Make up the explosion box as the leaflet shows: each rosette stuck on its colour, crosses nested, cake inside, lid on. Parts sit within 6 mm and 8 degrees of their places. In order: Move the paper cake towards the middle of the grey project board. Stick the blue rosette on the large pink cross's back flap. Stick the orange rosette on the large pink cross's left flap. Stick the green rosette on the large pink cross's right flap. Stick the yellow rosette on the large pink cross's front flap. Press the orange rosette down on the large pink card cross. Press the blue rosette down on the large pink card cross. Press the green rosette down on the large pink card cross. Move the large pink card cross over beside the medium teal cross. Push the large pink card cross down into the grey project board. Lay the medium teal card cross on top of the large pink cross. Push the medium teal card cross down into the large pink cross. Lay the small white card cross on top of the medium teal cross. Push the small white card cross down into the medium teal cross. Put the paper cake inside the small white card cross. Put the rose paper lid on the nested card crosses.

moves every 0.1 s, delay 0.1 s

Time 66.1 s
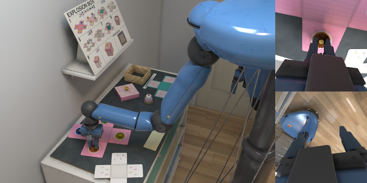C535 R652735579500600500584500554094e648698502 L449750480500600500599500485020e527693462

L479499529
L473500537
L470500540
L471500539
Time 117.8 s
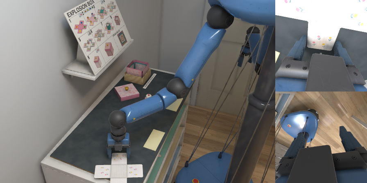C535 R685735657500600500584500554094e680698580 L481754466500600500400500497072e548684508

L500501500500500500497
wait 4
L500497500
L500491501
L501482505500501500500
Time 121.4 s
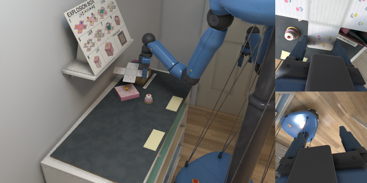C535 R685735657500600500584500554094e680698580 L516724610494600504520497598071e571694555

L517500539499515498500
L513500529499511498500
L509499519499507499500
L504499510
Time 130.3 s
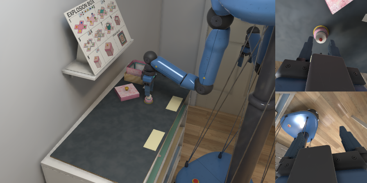C535 R685735657500600500584500554094e680698580 L519740575500600500537500593043e586699536

L500514500
L500513500
L500512500
L500511500
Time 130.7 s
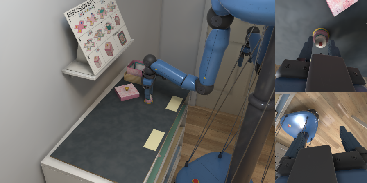C535 R685735657500600500584500554094e680698580 L519745575500600499537501593043e587699536

hold
L500501500
L500500500500500500497
L500500499500500500496
hold
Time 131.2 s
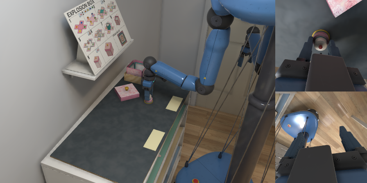C535 R685735657500600500584500554094e680698580 L519747575500600499537501593043e587699536

hold
hold
L500500500500500500497
hold
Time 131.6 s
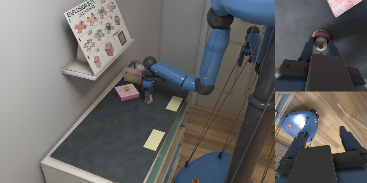C535 R685735657500600500584500554094e680698580 L519747575500600499537501593036e587699536

L500500500500500500497
hold
L500499500500500500497
hold
hold
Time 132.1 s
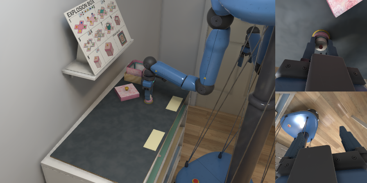C535 R685735657500600500584500554094e680698580 L519747575500600499537501593031e587699536

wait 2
L500496500
L500492501
L501486507
L503480513
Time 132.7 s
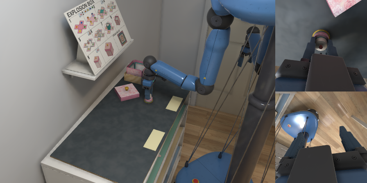C535 R685735657500600500584500554094e680698580 L519745575500600499537501593031e587699536

L505474523
L505469533501501501500
L505467540503501504500
L503467544506501506500
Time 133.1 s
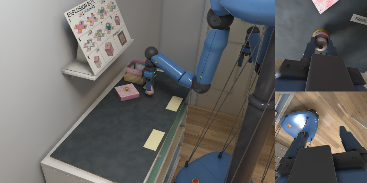C535 R685735657500600500584500554094e680698580 L521732587498600501537500593031e581698541

L497472547506501505500
L491478549505501503500
L485485549
L480490549499501499500
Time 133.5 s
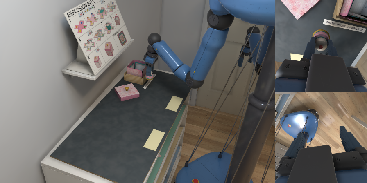C535 R685735657500600500584500554094e680698580 L519721609491599508539496592031e572695553

L476495548496501495500
L474499545494500493500
L475500541495500495500
L478499537497501498500
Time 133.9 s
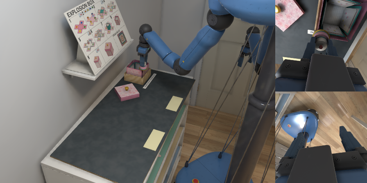C535 R685735657500600500584500554094e680698580 L508719629499600501539500592031e557683573

L484499528
L489500518
L494500508
L498500502501500500500
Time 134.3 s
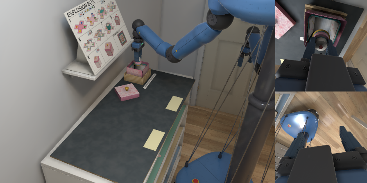C535 R685735657500600500584500554094e680698580 L502719641500600499540501592031e552676581

hold
L500500499
L500501499
L501508499
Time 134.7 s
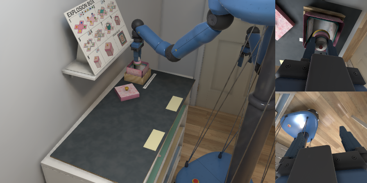C535 R685735657500600500584500554094e680698580 L502719641500600500540500592031e552676581

L502517499501501500500
L502525500
L501531500
L500534500
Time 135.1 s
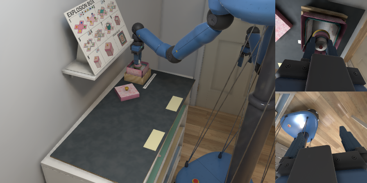C535 R685735657500600500584500554094e680698580 L502726641500600500541500591031e553677580

L500534500
L500529500
L500523500
L500516500
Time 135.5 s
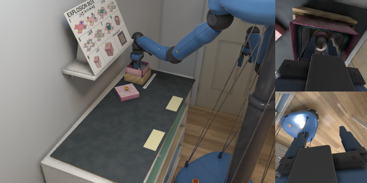C535 R685735657500600500584500554094e680698580 L502742641500600500541500591031e553677579

L500510499500500500510
L500505499
L500501500
hold
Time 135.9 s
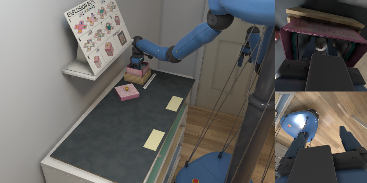C535 R685735657500600500584500554094e680698580 L502746641500600500541500591038e553677580

hold
hold
L500494500
L501486500
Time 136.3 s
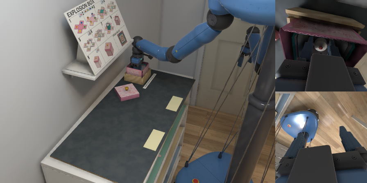C535 R685735657500600500584500554094e680698580 L502745641500600500541500591041e553677580

L501476500
L500468499
L500463499
L500462499
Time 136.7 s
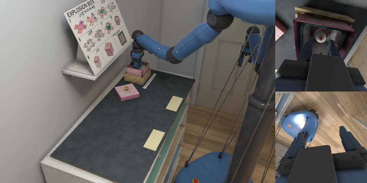C535 R685735657500600500584500554094e680698580 L502732641500600500541500591041e553678579

L503466495501502501500
L507471488502505502497
L513481475504510504500
L517492464506515506500
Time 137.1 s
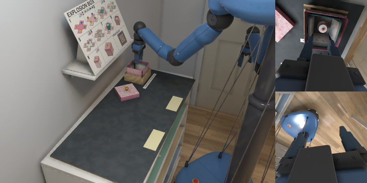C535 R685735657500600500584500554094e680698580 L505719635496600504548498588041e557683573

L510503457508518508500
L497512454508520509497
L484518456508519509500
L475520461508518508500
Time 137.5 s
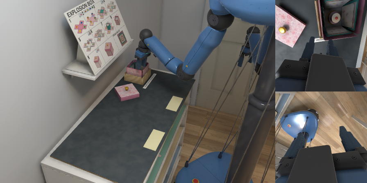C535 R686735657500600500584500554094e680698580 L505723616487597520571496570035e568694554

L470521464507517507500
L468522467507516507500
L471520470507515507500
L475517473505513507500
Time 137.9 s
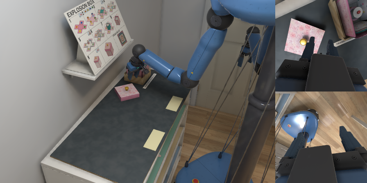C535 R685735657500600500584500554094e680698580 L491733601484592534587497549035e570696545

L481512479504510505500
L487507486503507503500
L493503493501503502500
hold
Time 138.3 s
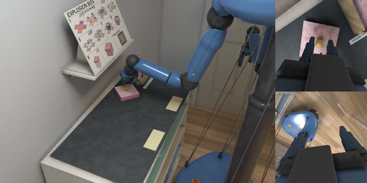C535 R685735657500600500584500554094e680698580 L485736594483590541592500539035e569696542

hold
L501500501
L501501500
L501506500
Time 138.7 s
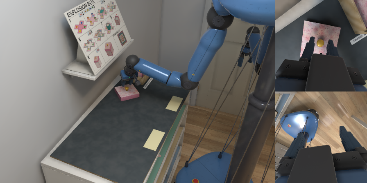C535 R685735657500600500584500554094e680698580 L485737594483590540592500539035e569696542

L501511501
L501513501
L501513501
L500511500
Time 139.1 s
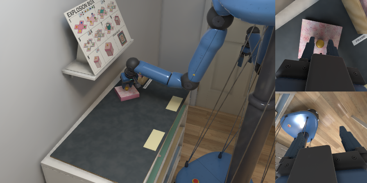C535 R685735657500600500584500554094e680698580 L485742594483590540592500540035e570696542

L500510500
L500506500
hold
hold
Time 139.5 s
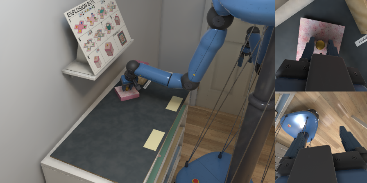C535 R685735657500600500584500554094e680698580 L485745595483590540592500539035e570696542

L500500500500500500497
hold
hold
L500499500500500500497
hold
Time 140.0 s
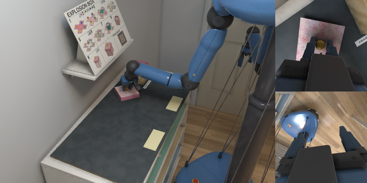C535 R685735657500600500584500554094e680698580 L485745595483590540592500539029e570696542

L500499500500500500497
hold
L500500500500500500497
hold
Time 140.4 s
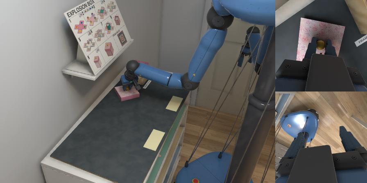C535 R685735657500600500584500554094e680698580 L485745595483590540592500539024e570696542

L500500499500500500497
hold
L500500500
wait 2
L500496500
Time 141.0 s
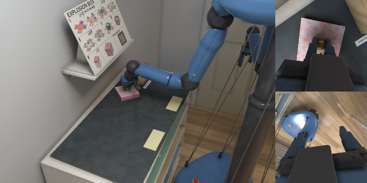C535 R685735657500600500584500554094e680698580 L485745594483590540592500539023e570696542

L500491500
L500483500
L501475501501499500500
L504466505501494500500
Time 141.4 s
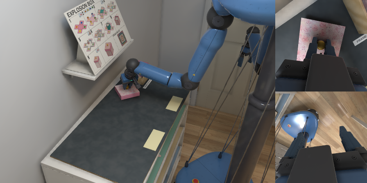C535 R685735657500600500584500554094e680698580 L485739595483590540592500540023e570696542

L508461510502489500500
L512464516503482500500
L516470521504476500500
L518478523505474500500
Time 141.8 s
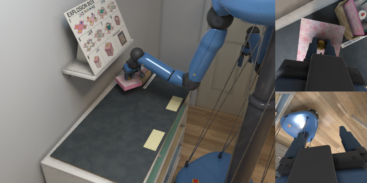C535 R685735657500600500584500554094e680698580 L489724600474588539581498559023e574697543

L517484523505474500500
L516488521504475500500
L513490517504479500500
L510492512503485499500
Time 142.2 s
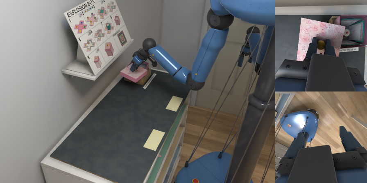C535 R685735657500600500584500554094e680698580 L497717610459586531553494585023e578697545

L507495508502490499500
L503497505501495500500
L501499502501498500500
hold
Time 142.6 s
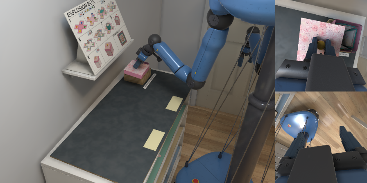C535 R685735657500600500584500554094e680698580 L499715613456585528541491591023e578697546

hold
L500499507
L501499516
L503500526
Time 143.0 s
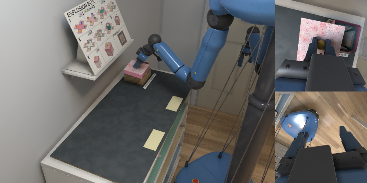C535 R685735657500600500584500554094e680698580 L499715614456585528540491591023e578697547

L504500532
L504500536
L504500536
L504501531500500500500
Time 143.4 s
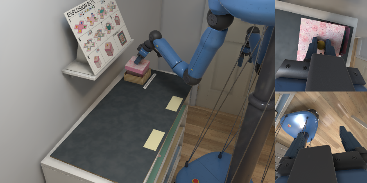C535 R685735657500600500584500554094e680698580 L501715630456585528541491591023e573694557

L503504524
L502507514500500500500
L500509505
L498506504
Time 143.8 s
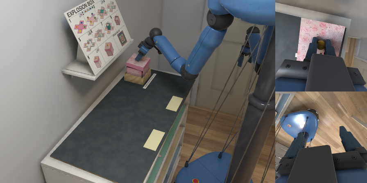C535 R685735657500600500584500554094e680698580 L502717639456585527540492591023e572693561

L498502505
L498501506499500500500
L498504505498500499500
L499506504496500498500
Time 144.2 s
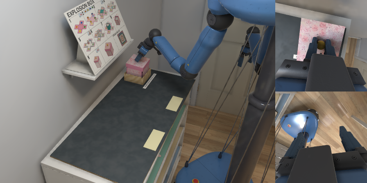C535 R685735657500600500584500554094e680698580 L501719641456586526540493591023e570692563

L500507502495500498500
L500508501494500498500
L500509500494500498500
L500508499
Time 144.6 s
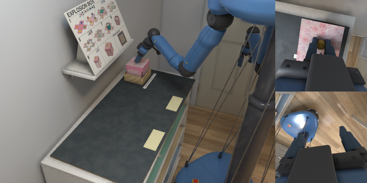C535 R685735657500600500584500554094e680698580 L501723642459589519540499592023e568690567

L501508498499500499500
L501508498
L500507499
hold
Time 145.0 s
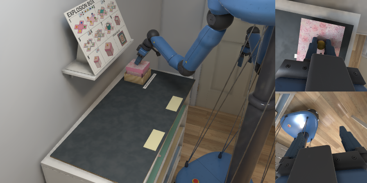C535 R685735657500600500584500554094e680698580 L501726641460590517540500592023e569690566

hold
hold
L499500500
hold
hold
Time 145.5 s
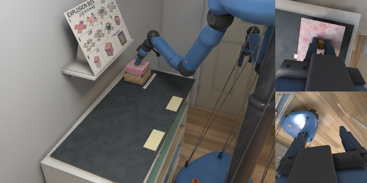C535 R685735657500600500584500554094e680698580 L501726641460590517540500592023e568690566

L500500500
L500500500500500500515
hold
hold
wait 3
